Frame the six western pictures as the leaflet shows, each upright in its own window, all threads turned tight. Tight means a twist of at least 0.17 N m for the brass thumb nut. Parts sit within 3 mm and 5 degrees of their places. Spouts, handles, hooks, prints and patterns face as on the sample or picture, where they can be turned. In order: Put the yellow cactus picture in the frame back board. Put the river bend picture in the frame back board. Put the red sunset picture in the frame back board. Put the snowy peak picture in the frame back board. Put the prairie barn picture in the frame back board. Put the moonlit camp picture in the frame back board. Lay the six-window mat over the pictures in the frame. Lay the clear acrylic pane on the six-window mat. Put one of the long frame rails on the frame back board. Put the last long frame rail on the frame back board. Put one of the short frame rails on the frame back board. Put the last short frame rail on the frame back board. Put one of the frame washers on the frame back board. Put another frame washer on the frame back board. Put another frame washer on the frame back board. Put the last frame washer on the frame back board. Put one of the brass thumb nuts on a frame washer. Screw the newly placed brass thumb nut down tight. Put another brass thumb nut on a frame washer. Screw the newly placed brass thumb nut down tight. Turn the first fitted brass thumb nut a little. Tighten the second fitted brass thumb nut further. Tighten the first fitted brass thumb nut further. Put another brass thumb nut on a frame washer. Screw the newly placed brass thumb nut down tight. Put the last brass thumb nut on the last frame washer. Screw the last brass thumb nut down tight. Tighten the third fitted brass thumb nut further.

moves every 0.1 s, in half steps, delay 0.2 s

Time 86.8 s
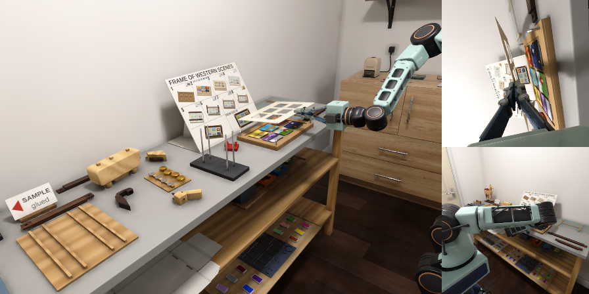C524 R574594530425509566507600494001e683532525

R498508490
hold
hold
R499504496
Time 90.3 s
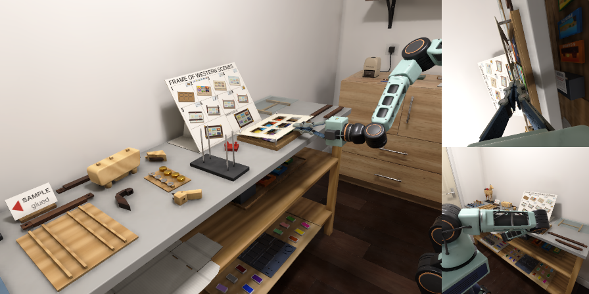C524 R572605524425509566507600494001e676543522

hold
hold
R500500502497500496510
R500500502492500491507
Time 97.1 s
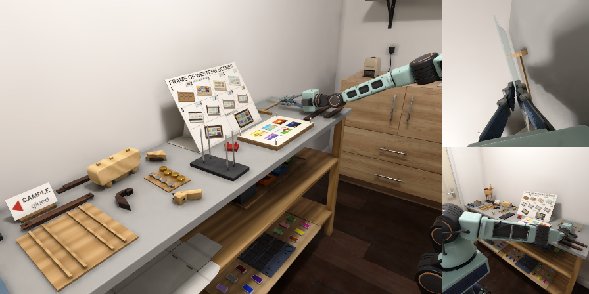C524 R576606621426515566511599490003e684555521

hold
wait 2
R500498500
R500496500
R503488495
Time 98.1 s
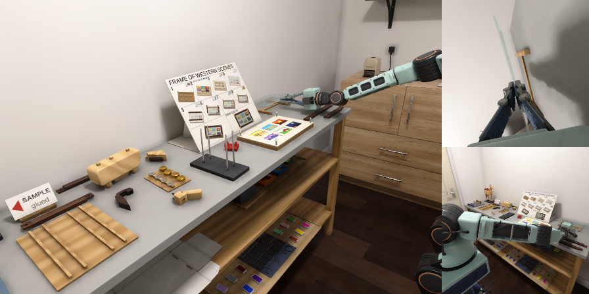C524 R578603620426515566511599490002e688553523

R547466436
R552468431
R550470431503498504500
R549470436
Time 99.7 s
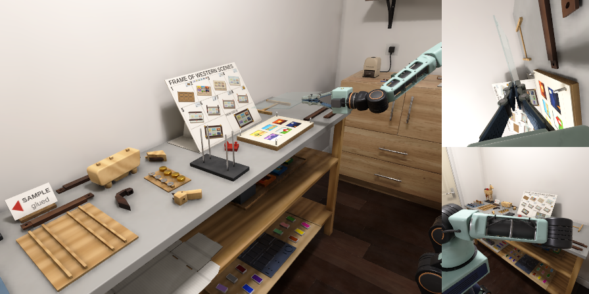C524 R588589558426511566508599493002e714534527

R461518422503498504500
R461518424
R461518424
R462518430e448542485
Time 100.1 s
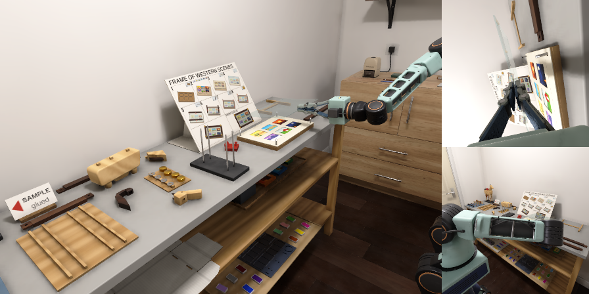C524 R580593542426509566507600493002e703542527

R468516441
R477512455
R486506470
R493502487
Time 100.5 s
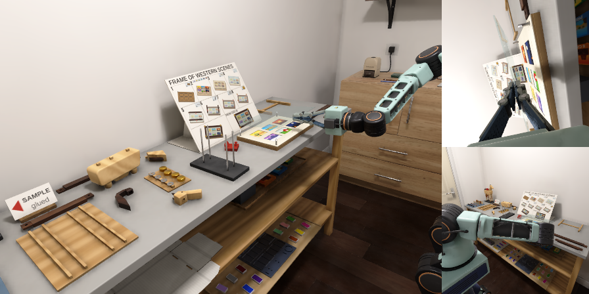C524 R572596527426509566507600493002e691550524

R497500496503500504500
hold
hold
R502498502500500500500
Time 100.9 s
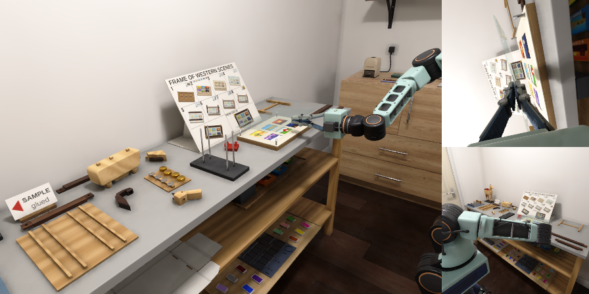C524 R571597524426508566506600494002e688553523

hold
R500498500
hold
hold
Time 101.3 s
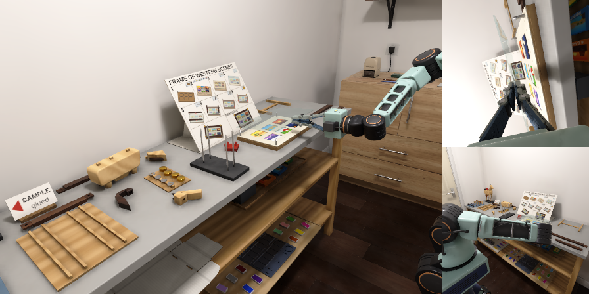C524 R571597525426509566506600494002e688553523

R502502502
R503506504
R503504504500498500500
hold
hold
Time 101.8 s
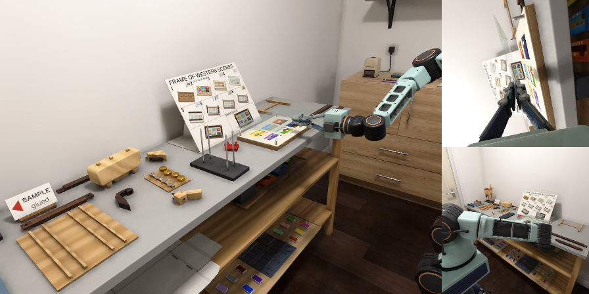C524 R571598525426509566506600494002e688553523

hold
R500502498
R499504496
R499504496
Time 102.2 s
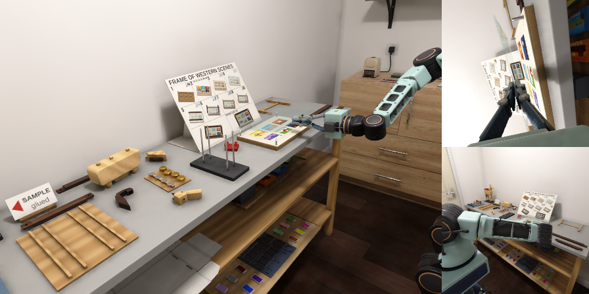C524 R571598525425509566507600494002e689552523

R502504498
R502506500
R500506502
R500506500
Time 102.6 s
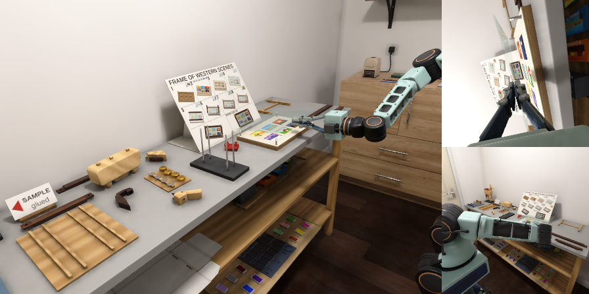C524 R572600524425509566507600494002e688553523

R500504498
R502502500
hold
R500500502
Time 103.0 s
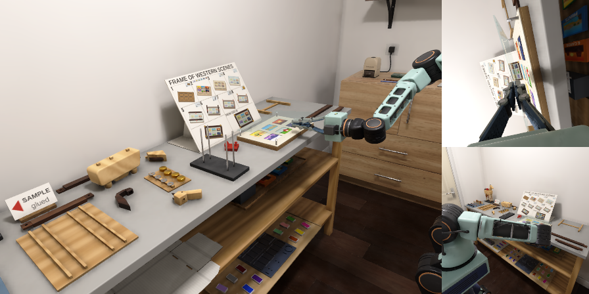C524 R571601524425509566506600494002e688554522

R498500500
R498500498
R499500496e488490500
R502504498e482484501
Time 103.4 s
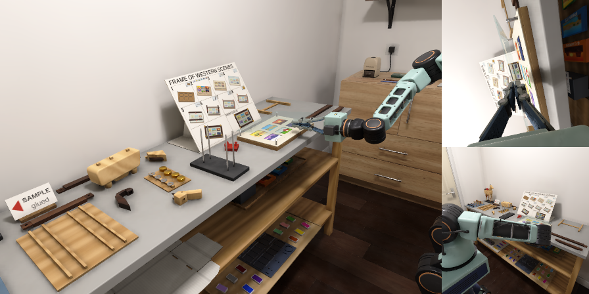C524 R571601525425509566507600494002e688554522

R500506500e484486501
R500510500e494498499
R500514500e495506497
R502516500500500502500
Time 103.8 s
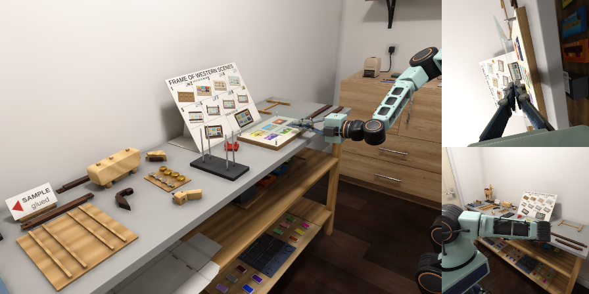C524 R571602525425509566506600494002e685552523

R502514500
R502510500502500502500
R500506500
hold
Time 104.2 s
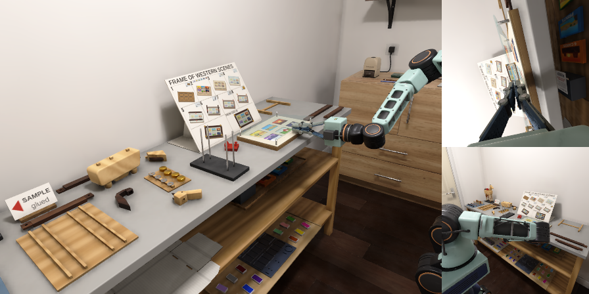C524 R572606525425508566506600494002e685553522

hold
hold
R502498500497500496510
R502496500492500491507
R504496497488500488500
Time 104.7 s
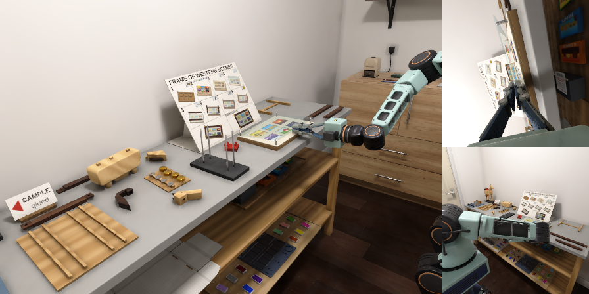C524 R572606525425508566506600494002e684554522

R505496495485500485500
R509498492484500481500
R509500492486500482500
R508504490490500490500
